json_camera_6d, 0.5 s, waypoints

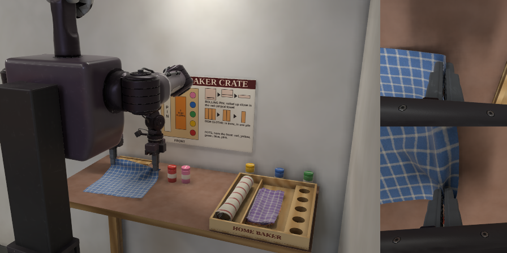R -150 180 1610, -1 97 26, 35 -24 90, 2. L -351 158 1683, -1 97 26, 35 -23 91, 2. Base. Camera 672, 0 -96 -28
{"right": {"position": [-0.150, 0.180, 1.610], "rotation": [-0.935, -0.099, 0.340, 0.354, -0.237, 0.905], "gripper": 0.002}, "left": {"position": [-0.351, 0.158, 1.683], "rotation": [-0.935, -0.102, 0.340, 0.355, -0.234, 0.905], "gripper": 0.002}, "base": [0.000, 0.000, 0.000]}

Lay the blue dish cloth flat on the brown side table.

{"right": {"position": [-0.140, 0.197, 1.648], "rotation": [-0.936, -0.097, 0.340, 0.353, -0.262, 0.898], "gripper": 0.003}, "left": {"position": [-0.339, 0.176, 1.720], "rotation": [-0.935, -0.100, 0.341, 0.355, -0.254, 0.899], "gripper": 0.003}, "base": [0.000, 0.000, 0.000]}
